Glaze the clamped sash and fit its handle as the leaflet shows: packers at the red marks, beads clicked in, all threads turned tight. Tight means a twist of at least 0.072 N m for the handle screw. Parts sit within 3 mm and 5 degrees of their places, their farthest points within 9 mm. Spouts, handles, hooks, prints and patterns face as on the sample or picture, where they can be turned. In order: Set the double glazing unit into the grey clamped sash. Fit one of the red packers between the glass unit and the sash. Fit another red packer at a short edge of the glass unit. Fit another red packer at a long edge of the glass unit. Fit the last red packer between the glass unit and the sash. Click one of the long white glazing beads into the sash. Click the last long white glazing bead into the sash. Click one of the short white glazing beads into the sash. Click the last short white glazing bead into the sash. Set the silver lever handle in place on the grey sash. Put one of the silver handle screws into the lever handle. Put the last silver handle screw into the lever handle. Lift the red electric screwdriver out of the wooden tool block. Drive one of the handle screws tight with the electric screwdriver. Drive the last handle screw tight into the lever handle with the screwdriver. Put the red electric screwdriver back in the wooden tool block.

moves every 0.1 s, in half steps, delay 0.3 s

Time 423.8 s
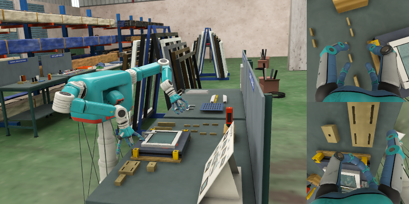C513 R464647634523596513453500588000t500494611i581500619m500506611r418500619e387574601 L546634759548583471512461409060t500537623i536500623m500463623r463500623e517560840

R513498591507500485500r501500501
R513500591507500485500m500494496
R512500592509500484500
R509502591509500484500
R509504591509500484500
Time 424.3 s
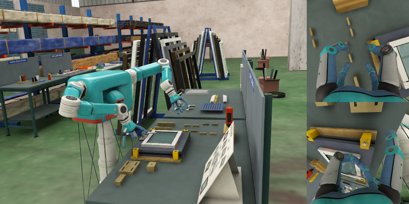C513 R468646659537591520452500588000t500494611i580500620m500506611r420500620e395580603 L546634759548583471512461409060t500537623i536500623m500463623r463500623e517560840

R511504590509500484500
R510508581509500484500
R510516568510500481500
R509526550510500481500
R508532532510500481500
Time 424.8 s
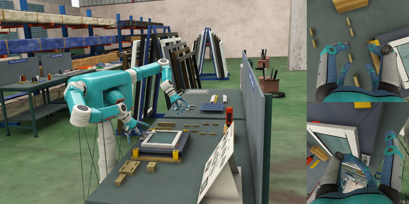C513 R471647681549583527452499588000t500494611i580500620m500506611r421500620e406595608 L546634759548583471512461409060t500537623i536500623m500463623r463500623e517560840

R508534518510500481500
R508530510507500485500
R505520504504500491500
R502510504
R501504502
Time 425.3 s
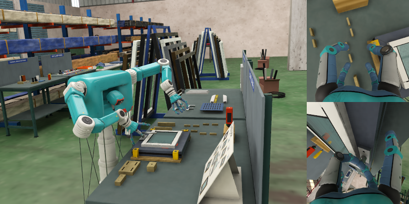C513 R475654695563570535452499588000t500494611i580500620m500506611r421500620e404612615 L546634759548583471512461409060t500537623i536500623m500463623r463500623e517560840

hold
hold
hold
R500498500502500499500
R501500502
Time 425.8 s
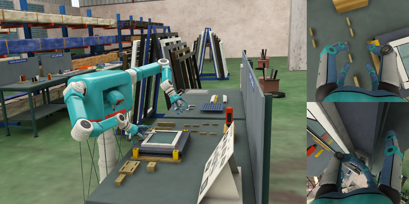C513 R476657696565566536452499588000t500494611i580500620m500506611r421500620e402615616 L546634759548583471512461409060t500537623i536500623m500463623r463500623e517560840

R501502502
R500500504
R499500503
R498502501
R497502499
hold
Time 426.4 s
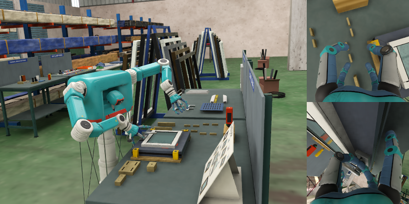C513 R476657696566566537452499588000t500494611i580500620m500506611r421500620e402616617 L546634759548583471512461409060t500537623i536500623m500463623r463500623e517560840

R498500501
hold
hold
hold
hold
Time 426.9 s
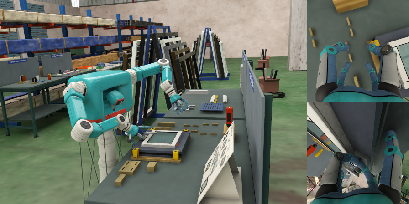C513 R476658696566566537452499588000t500494611i580500620m500506611r421500620e401616617 L546634759548583471512461409060t500537623i536500623m500463623r463500623e517560840

R498500501
R497500499500498500500
R497500499
R497500499
hold
hold
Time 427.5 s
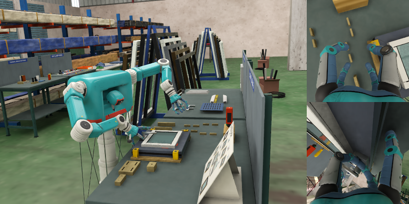C513 R476659696565566537451499587000t500494611i580500620m500506611r421500620e401616617 L546634759548583471512461409060t500537623i536500623m500463623r463500623e517560840

hold
hold
hold
hold
hold
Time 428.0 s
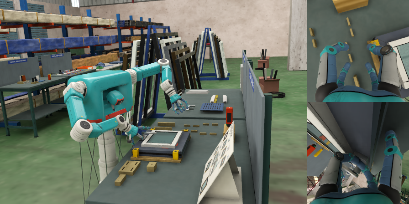C513 R476659696565566537451499587000t500494611i580500620m500506611r421500620e401616616 L546634759548583471512461409060t500537623i536500623m500463623r463500623e517560840

R497500499
hold
R495500498
hold
R495500498
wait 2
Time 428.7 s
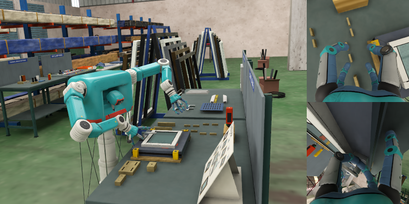C513 R475659696565566537451499587000t500494611i580500620m500506611r421500620e400616616 L546634759548583471512461409060t500537623i536500623m500463623r463500623e517560840

hold
R500498500
hold
hold
Rt500502499m500497498
Rt500500501m500499500
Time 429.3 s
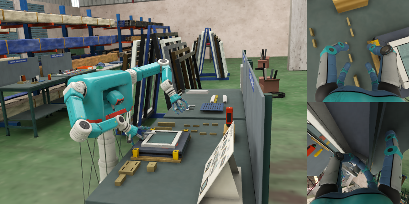C513 R475659696565566537451499587000t500494611i580500620m500506611r421500620e400616616 L546634759548583471512461409060t500537623i536500623m500463623r463500623e517560840

Rt500498500m500502500
Rt500497500m500503500
Rt500495500m500505500
Rt500494500i505500497m500507500r495500497
R498498501t500494500i510500493m500507500r489500493
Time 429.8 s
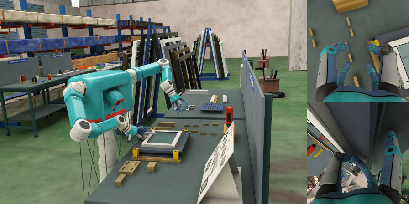C513 R475659696565566537451499587000t500493611i580500620m500507611r421500620e400616616 L546634759548583471512461409060t500537623i536500623m500463623r463500623e517560840

Rt500494500i511500493m500506500r489500493
Rt500498500m500502500r489500492
Ri510500493m500499500r492500494
Rt500502500i510500492r494500495
Ri512500491
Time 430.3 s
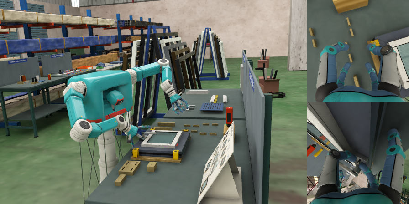C513 R475659696565566537451499587015t500486611i584500617m500515611r411500615e400616616 L546634759548583471512461409060t500537623i536500623m500463623r463500623e517560840

R497500499t500501500
R497498499i513500489r498500498
Ri513500488
Ri512500488
Ri511500489
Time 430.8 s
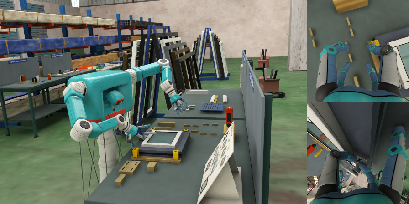C513 R475658696565566537451499587013t500487611i590500614m500513611r406500611e401616616 L546634759548583471512461409060t500537623i536500623m500463623r463500623e517560840

Rr497500497
Ri506500493
R496498500
R495496498i502500498r498500498
R495492498i501500499
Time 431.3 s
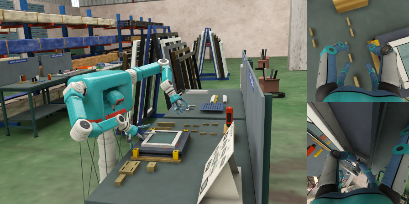C513 R475658696565566537451499587013t500487611i603500601m500513611r406500610e401615616 L546634759548583471512461409060t500537623i536500623m500463623r463500623e517560840

R494486497i500500499
R491478496501500502500i496500505
R490470494498500505500i493500507r498500498
R493460495493502513500i495500505
R499452498488504520500i497500503
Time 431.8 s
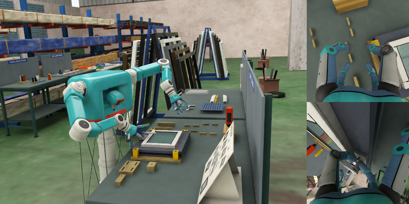C513 R474657695565566537451499587013t500487611i603500601m500513611r406500611e400615615 L546634759548583471512461409060t500537623i536500623m500463623r463500623e517560840

R510450501487508530500r498500498
R521456505486514537500i499500501
R533466507486524542500
R544478510489532542500r498500498e600456553
R550488512490534544500r496500496e592460559
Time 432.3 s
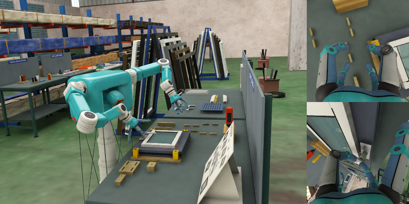C513 R474646694553580529456497590012t500487611i597500608m500513611r408500612e410604614 L546634759548583471512461409060t500537623i536500623m500463623r463500623e517560840

R550494512491534542500e579472564
R545500512491532537500
R537510509493528533500
R532516508495522528500
R526520506496516523500
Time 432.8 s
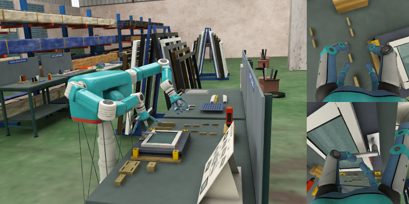C513 R484643696526596510482494598012t500487611i596500608m500513611r408500612e435592627 L546634759548583471512461409060t500537623i536500623m500463623r463500623e517560840

R518516504495512516500
R510510501496508509500
R504504503
R501502502501500502500
hold
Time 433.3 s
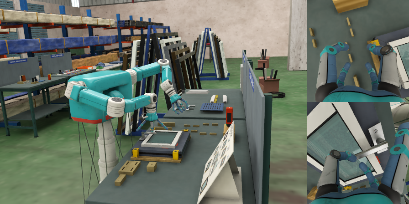C513 R493648697502600502503498600012t500487611i596500608m500513611r408500612e445592640 L546634759548583471512461409060t500537623i536500623m500463623r463500623e517560840

R500498500500500500500
hold
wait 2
Rt500495500m500505500
hold
Rt500496500
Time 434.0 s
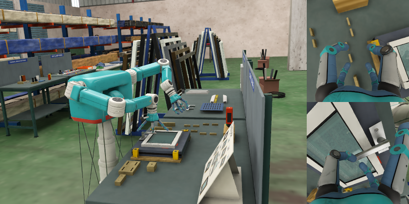C513 R493649697501600502504498600012t500487611i596500608m500513611r408500612e446593642 L546634759548583471512461409060t500537623i536500623m500463623r463500623e517560840

hold
R498500501
R498504501
R498510501
R500516500
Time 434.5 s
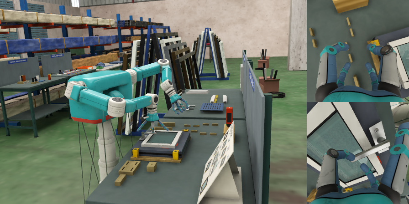C513 R493649697501600501504498600022t500482611i596500608m500518611r408500612e446592642 L546634759548583471512461409060t500537623i536500623m500463623r463500623e517560840

R500516500
R500512500497502499500
R500506500
R500502500500500500500
R498498501
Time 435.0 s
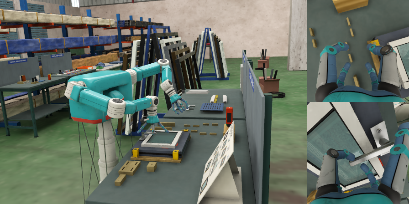C513 R493653697501600501504499600022t500482611i596500608m500518611r408500612e445594642 L546634759548583471512461409060t500537623i536500623m500463623r463500623e517560840

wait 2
Rt500501500m500499500
Rt500503499i497500503m500497499r498500498
Rt500501500i500500501m500499500r496500496
Rt500502499i497500502m500497499r497500498
Rt500502499r498500499
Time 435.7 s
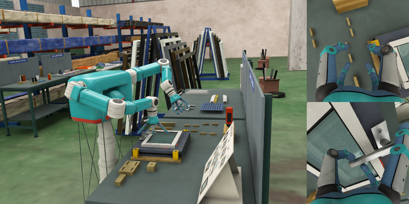C513 R493654697501600501504499600021t500483611i596500608m500518611r408500612e445595643 L546634759548583471512461409060t500537623i536500623m500463623r463500623e517560840

Ri497500502r500500499
Rm500498499r502500501
Ri501500499
Rt500501500
R499498503i502500498r498500498
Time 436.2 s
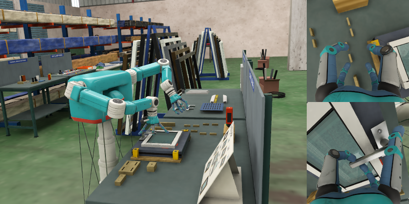C513 R493654697501600501504499600016t500485610i590500614m500515610r408500613e445595643 L546634759548583471512461409060t500537623i536500623m500463623r463500623e517560840

hold
R499498503t500501500m500498500
R499496503
R499496503
Rt500502499m500498499
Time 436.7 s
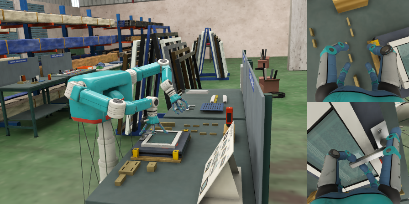C513 R494654697501600501504499600015t500486610i587500616m500514610r413500616e445595643 L546634759548583471512461409060t500537623i536500623m500463623r463500623e517560840

R499498503
hold
hold
hold
hold
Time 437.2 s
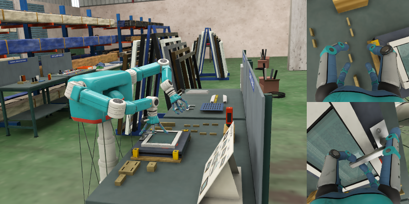C513 R494654698501600501504499600014t500486610i587500616m500514610r413500616e446595643 L546634759548583471512461409060t500537623i536500623m500463623r463500623e517560840

hold
Rt500501500i502500499m500499500r498500499
Rt500500501i501500500m500499500r499500500
Rt500498500m500502500
Rt500497500m500503500
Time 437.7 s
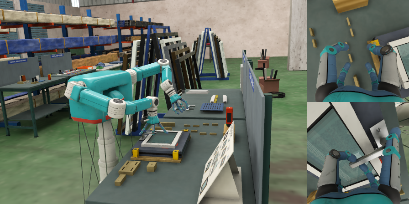C513 R494654698501600501504499600014t500486610i587500616m500514610r413500616e446595643 L546634759548583471512461409060t500537623i536500623m500463623r463500623e517560840

hold
Ri502500499r498500499
R498494501i506500496r494500496
R498490501t500499500i507500494m500501500r495500496
R498480496499502498500i507500494r495500496
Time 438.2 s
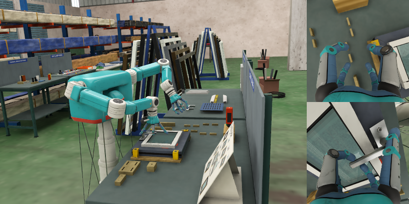C513 R494654698501600501504499600019t500484611i586500617m500516610r414500617e446595643 L546634759548583471512461409060t500537623i536500623m500463623r463500623e517560840

R496468493499504498500i506500495
R488458479498510496500i506500495
R480450459496518493500r497500497
R468450433495530487500r497500497
R457456409492542482500i503500497
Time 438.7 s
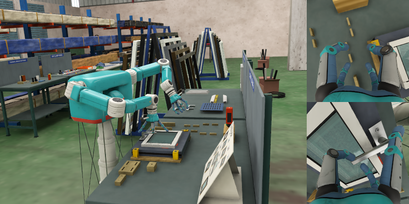C513 R493649697502600501506499600021t500482611i591500613m500517611r410500614e446593642 L546634759548583471512461409060t500537623i536500623m500463623r463500623e517560840

R449468391493548479500
R445480384494550476500
R445488382497552474500i503500497
R444494380499554473500i502500498
R442496381501554472500
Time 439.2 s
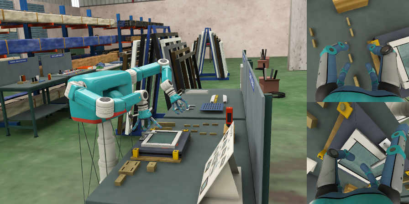C513 R483638674516598492540501592021t500482611i594500611m500517611r410500614e433588624 L546634759548583471512461409060t500537623i536500623m500463623r463500623e517560840

R442492381500552470500
R444488380503550469500
R445484379505548468500i502500498e359470472
R450482388506544469500e371464486
R455482401507538471500e387462498
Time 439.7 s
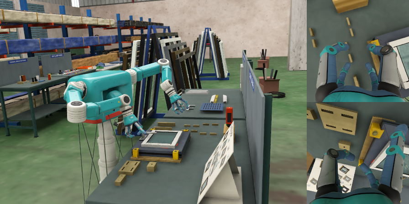C513 R469637642534592480577485562021t500482611i593500611m500517611r410500614e401587605 L546634759548583471512461409060t500537623i536500623m500463623r463500623e517560840

R463486424506530478500i502500498
R472490449503520485500
R485494472502512492500i502500498
R493496488i505500496
hold
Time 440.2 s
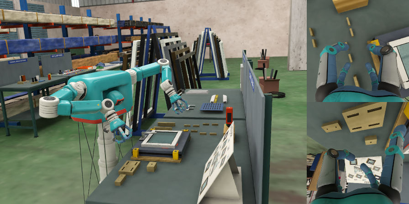C513 R458633616548583471586461532021t500482611i592500612m500517611r410500614e369578602 L546634759548583471512461409060t500537623i536500623m500463623r463500623e517560840

hold
hold
B500500497
B500500489
B499500475
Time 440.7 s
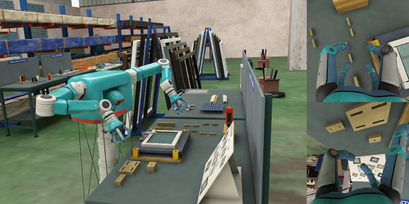C513 R456632613549582471587459528021t500482611i595500610m500517611r410500614e365576602 L546634759548583471512461409060t500537623i536500623m500463623r463500623e517560840

R497498502 L497498499 B498500462
R494498501 B498499451
L499498498 B498497442
L502498496 B498496432
R499498498 B498495426
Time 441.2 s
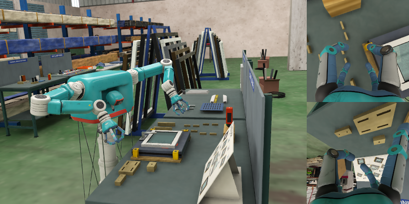C513 R446632611546582467589459522021t500482611i596500609m500517611r410500614e356577606 L547634749546583467505461408060t500537623i536500623m500463623r463500623e523560834

B498493422
B497491421
R500498500 L499498499 B497489420
B498487420
R499498502 B499485425
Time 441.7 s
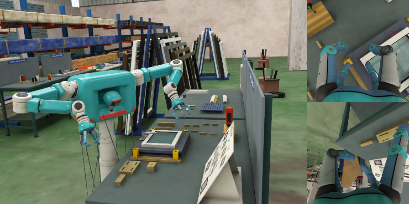C513 R413632608537582457591459499021t500482611i596500609m500517611r410500614e326576624 L545634717536583457483461410060t500537623i536500623m500463623r463500623e542560806

B500483435
B500482445
B500480460
R503498499 L501498503 B499478473
L501498503 B499477484
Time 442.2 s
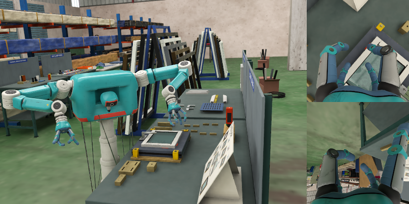C513 R381633613525582449588459478021t500482611i596500609m500517611r410500614e297576652 L535634687525583450462461416060t500537623i536500623m500463623r463500623e554560770

hold
hold
R499496502
hold
hold
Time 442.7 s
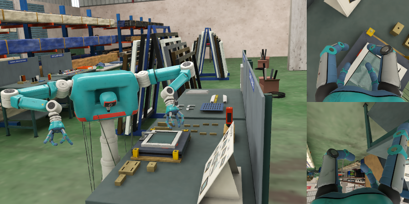C513 R370633615520582447586459469021t500482611i596500609m500517611r410500614e290576663 L530634675520583448454461420060t500537623i536500623m500463623r463500623e557560757

hold
hold
B500500500 E504500
E524500
E555500
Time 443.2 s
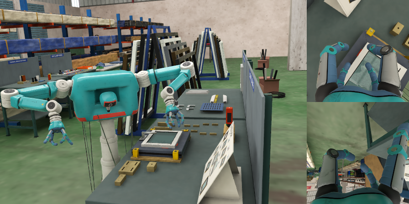C513 R370633615520582447586459469021t500482611i596500609m500517611r410500614e291576663 L530634675520583448454461420060t500537623i536500623m500463623r463500623e557560757

E590500
E617500
E634500
E635500
E621500
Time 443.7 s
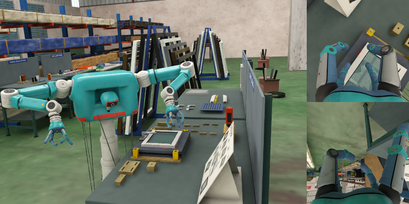C513 R370633615520582447586459470021t500482611i596500609m500517611r410500614e291576662 L530634675520583448454461420060t500537623i536500623m500463623r463500623e557560757

E593500
E557500
hold
hold
hold
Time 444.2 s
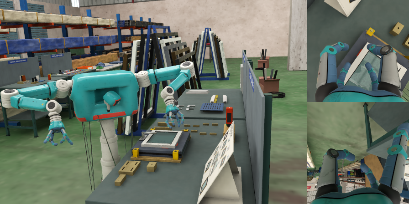C513 R370633615521582447586459470021t500482611i596500609m500517611r410500614e291576663 L530634675520583448454461420060t500537623i536500623m500463623r463500623e557560757

hold
hold
hold
L507486503500496502500t500502500i502500500m500498500r498500500
L514470507500492502500
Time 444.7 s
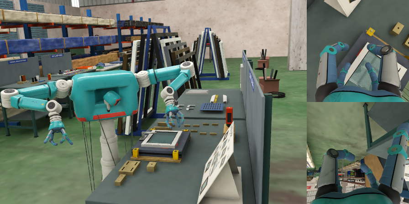C513 R370633615520582447586459470021t500482611i596500609m500517611r410500614e291576663 L530634675520583448454461420060t500537623i536500623m500463623r463500623e557560757

L525448513501486504500
L537428519503480505500
L550410524501474506500
L559404528499468506500
L569412534497460505500
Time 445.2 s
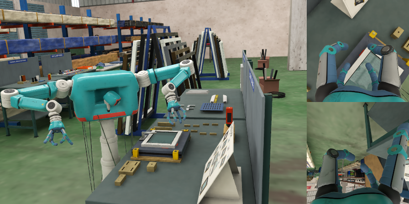C513 R370633615520582447586459470021t500482611i596500609m500517611r410500614e291576663 L534627677522584450461460417063t500538623i538500623m500462623r462500623e557557761

L578426536497456505500
L591448539493450506500
L602466543489444506500
L609484548485442507500
L611494549486442511500
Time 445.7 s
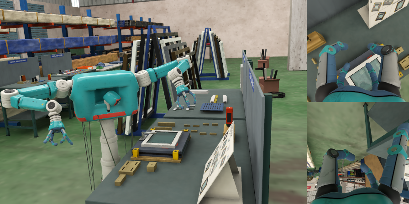C513 R370633615520582447586459470021t500482611i596500609m500517611r410500614e291576663 L553605685534584458494457410064t500539623i538500623m500462623r462500623e554550775

L611498549485442516500
L613500547486442519500
L610506545491444524500
L608512546495444532500
L599518540503448540500
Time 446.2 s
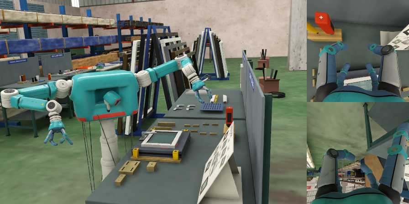C513 R370633615521582447586459470021t500482611i596500609m500517611r410500614e291576663 L582602698545584469545449427064t500539623i538500623m500462623r461500623e551549785

L587520534508456543500e520512434
L571518525511464541500e518514424
L554512521512472534500e517514418
L543514519513476532500
L538514516512480526500
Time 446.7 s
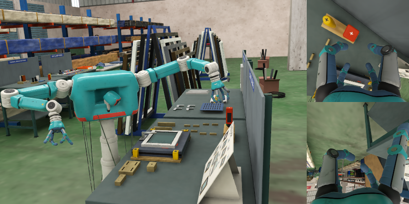C513 R370633615520582447586459470021t500482611i596500609m500517611r410500614e291576663 L608607710525596488587473458064t500539623i538500623m500462623r461500623e554551777

L529520512511484522500
L516518509505490513500
L507512505
L503504505
hold
